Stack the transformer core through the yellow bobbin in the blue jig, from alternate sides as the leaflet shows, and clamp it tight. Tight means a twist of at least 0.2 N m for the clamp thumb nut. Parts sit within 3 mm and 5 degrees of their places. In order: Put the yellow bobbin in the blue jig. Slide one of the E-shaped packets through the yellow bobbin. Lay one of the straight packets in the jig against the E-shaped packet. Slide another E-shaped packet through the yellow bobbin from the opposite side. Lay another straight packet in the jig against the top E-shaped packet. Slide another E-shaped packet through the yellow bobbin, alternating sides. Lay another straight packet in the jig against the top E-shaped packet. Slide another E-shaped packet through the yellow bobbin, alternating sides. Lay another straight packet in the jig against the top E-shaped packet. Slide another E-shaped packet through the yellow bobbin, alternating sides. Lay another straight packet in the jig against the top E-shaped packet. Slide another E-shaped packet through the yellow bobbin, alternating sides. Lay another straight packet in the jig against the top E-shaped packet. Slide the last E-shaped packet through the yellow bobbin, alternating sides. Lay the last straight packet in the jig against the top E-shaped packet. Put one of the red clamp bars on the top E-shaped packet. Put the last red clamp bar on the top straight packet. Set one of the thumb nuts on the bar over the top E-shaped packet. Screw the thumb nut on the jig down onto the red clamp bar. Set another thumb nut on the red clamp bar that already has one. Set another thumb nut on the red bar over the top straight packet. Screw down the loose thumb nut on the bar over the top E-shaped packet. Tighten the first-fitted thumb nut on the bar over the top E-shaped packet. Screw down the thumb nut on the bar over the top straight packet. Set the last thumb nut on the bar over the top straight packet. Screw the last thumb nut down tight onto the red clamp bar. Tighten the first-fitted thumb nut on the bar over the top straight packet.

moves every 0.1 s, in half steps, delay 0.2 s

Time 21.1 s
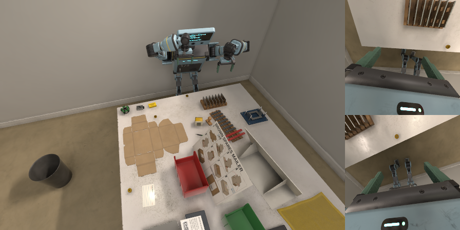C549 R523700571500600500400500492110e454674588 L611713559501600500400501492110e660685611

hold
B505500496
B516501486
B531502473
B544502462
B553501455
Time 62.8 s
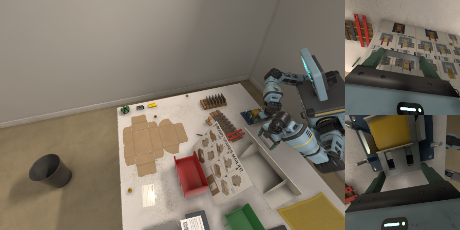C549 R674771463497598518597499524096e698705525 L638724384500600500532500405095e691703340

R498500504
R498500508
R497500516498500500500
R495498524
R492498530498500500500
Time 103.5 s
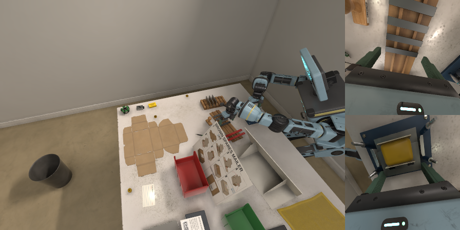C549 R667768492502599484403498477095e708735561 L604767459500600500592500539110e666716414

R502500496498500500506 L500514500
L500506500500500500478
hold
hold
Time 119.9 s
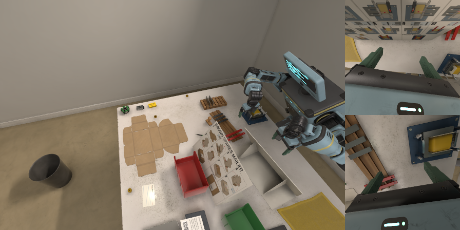C549 R639749463505599510596492528110e657703531 L656724377500600500486500599100e716698339

R391546512492492506500 L500500500
R397546515492490508500
R415542515494492508500
R439534513496494508500
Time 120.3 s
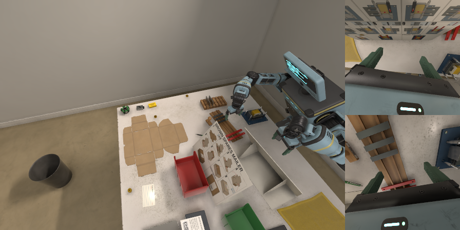C549 R614757465505600504594494534110e656710525 L656724377500600500486500599100e716698339

R466524506
R486514503
R496506500
hold
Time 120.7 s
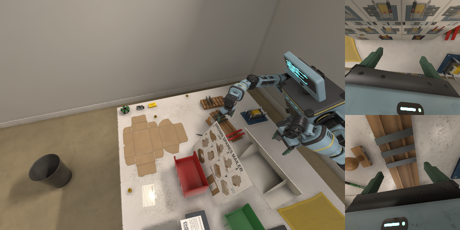C549 R601764467501600500592499538110e656714520 L656724377500600500486500599100e716698339

hold
hold
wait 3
R500506502498498500500
R498514504
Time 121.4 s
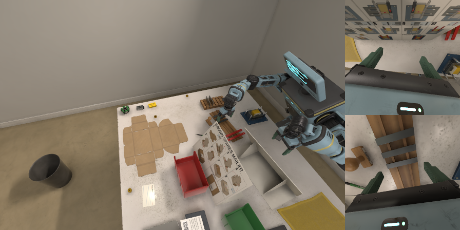C549 R600765467500600501592500538110e656715519 L656724377500600500486500599100e716698339

R496524506500498500500
R496530506500498500494
R496530506500498500500
R498526504500498500500
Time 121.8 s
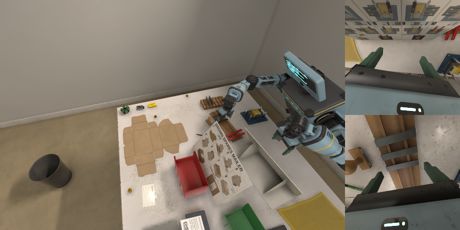C549 R600769468500600500592500540108e656716520 L656724377500600500486500599100e716698339

R500518502
R500510500500500500478
hold
hold
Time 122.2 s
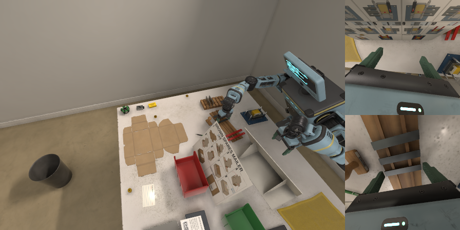C549 R599773469500600500591500541104e656719521 L656724376500600500486500599100e716698339

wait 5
R500500500
R500498500
R500492500
R502476500
R506460502 L500500502500500500460
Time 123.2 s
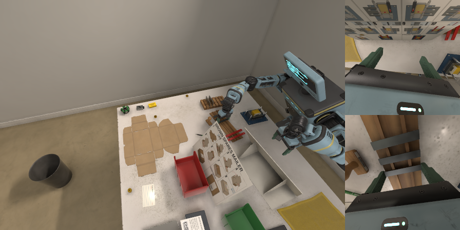C549 R599774469500600500591500541095e656719521 L656724376500600500486500599100e716698339

R522446507 L495504512500500500460
R543440512502502498500 L487510525502498502460
R569440520502506496500 L475518549504496502460
R589444525502508494500 L466524570506494500500
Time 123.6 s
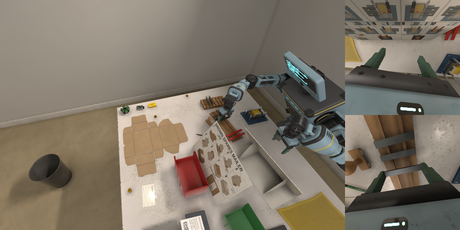C549 R602766469500600500591500541095e656715524 L655724377500600500486500599080e715698339

R603448530500508496500 L459530590504492498500e444494543
R606454532500508498500 L455534600502490496500e439492553
R610462534500508500500e516472573 L454536606502490496500e435494563
R612470534500508500500e518474567 L456538606500490496500
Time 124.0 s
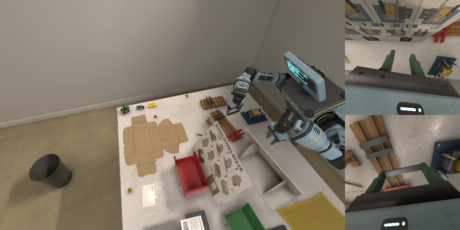C549 R620754474502600501593498536095e656708540 L648730392500600503482497598040e706698346

R612482534500508500500 L460538606500488496500
R610496534500508502500 L460538606500488498500
R602512534500508500500 L457544600500488500500
R592524531500508500500 L453550592498488502500
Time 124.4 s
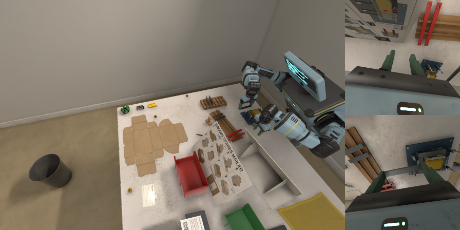C549 R641747481500600500595499531095e660703556 L640736412503600503475497597040e691697361

R571532522500506498500e509506526 L448560573496488502500
R545530514e505506516 L445564553496488504500
R522522507500502498500 L450562527498490506500e475526549
R506512502 L459552510498494506500e486520529
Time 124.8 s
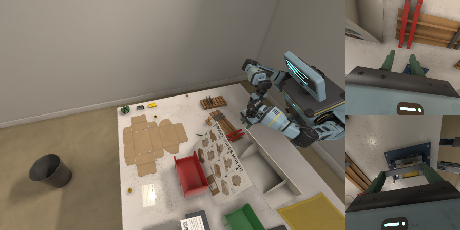C549 R664752488499600500597501525095e663704564 L628748435503600502465499594040e680702380

L476534499
R500502498 L490518497
hold
hold
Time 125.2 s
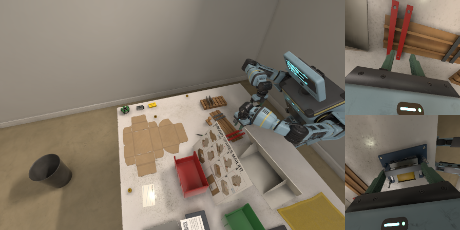C549 R666755489500600500597500524095e663705565 L620760439501600500460500592040e676707388

hold
L500500500
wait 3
R502506502
R502514502
R500526504
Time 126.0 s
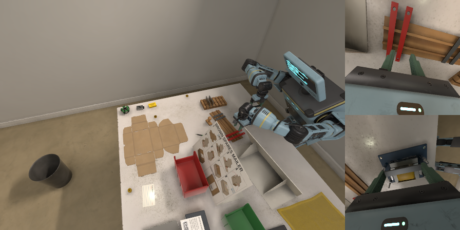C549 R666755489500600500597500524095e663705565 L619760439500600500460500592040e676707388

R502536502
R502538500
R502536498500498500500
R500528498
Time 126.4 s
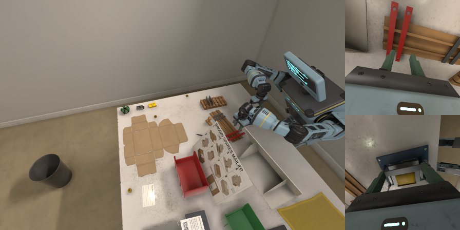C549 R667759489500600500597500524095e663708566 L619760439500600500460500592040e676707388

R500516498
R502508498
R500504498500500500510
R500502498500500500505
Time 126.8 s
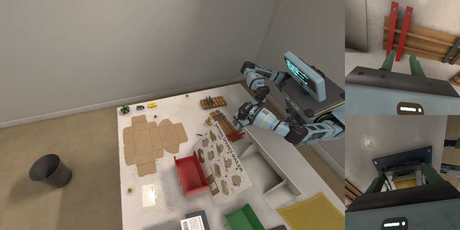C549 R667766489500600500597500525095e662712565 L619760439500600500460500592040e676707388

hold
R500500500
hold
R500492502
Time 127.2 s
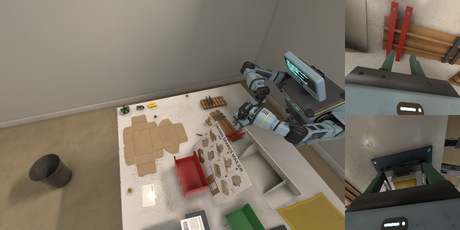C549 R667767489500600500597500525100e662712565 L619760439500600500460500592040e676707388

R500484502
R498464502
R498444502e506466502 Le500500498
R496428504498500498500e512456505
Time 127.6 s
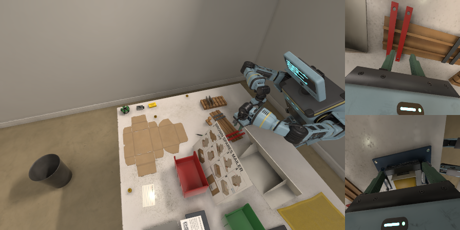C549 R667764489500600500597500525100e662711565 L619760439500600500460500592040e676707388

R492420506494502498500
R474434505482508497500
R452456503468512496510
R428484504450516495500
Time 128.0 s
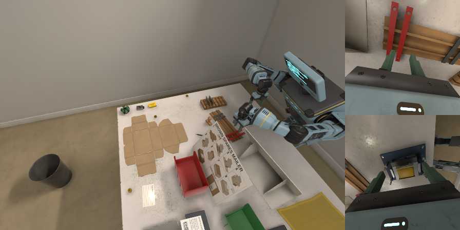C549 R665748489501600496597500524100e664703567 L619760439500600500460500592040e676707388

R411506507438520497500
R405514511432524500500
R403514511430528504500e562566579
R401514515429532508500
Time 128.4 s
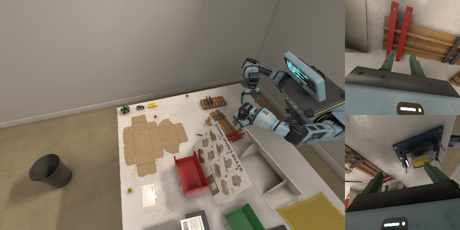C549 R651746490501593464599503512110e671713582 L619760439500600500460500592040e676707388

R401514521433536510500
R401514525437542513500
R404512529443544515500
R433508524459538514500
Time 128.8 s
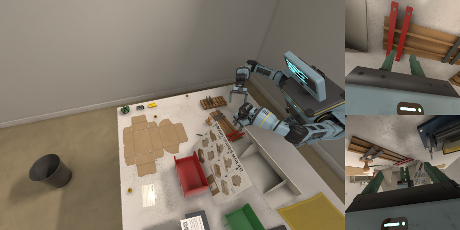C549 R630748494484563424599508485110e684726596 L619760439500600500460500592040e676707388

R457506520476530509500
R469504514482526507500
R469506516484524505500e508492506
R471504516484524505500e506488506
